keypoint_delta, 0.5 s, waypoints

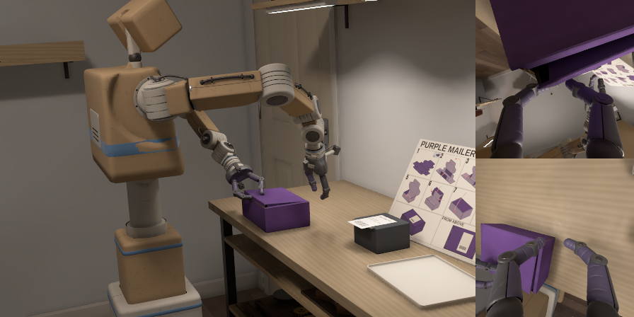R 221 496 1918, 9 90 43, 43 36 -83, 30, tips 0 -24 146, 0 23 147. L 21 526 2032, 41 49 -77, 91 -29 30, 24, tips 0 26 146, 0 -15 141. Base. Camera 1458, -1 19 98, 100 6 0

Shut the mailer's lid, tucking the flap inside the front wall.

R502501500501501496497498504t500500500i500500500 L509494505495517502459502489t500506499i500483505 B500500500
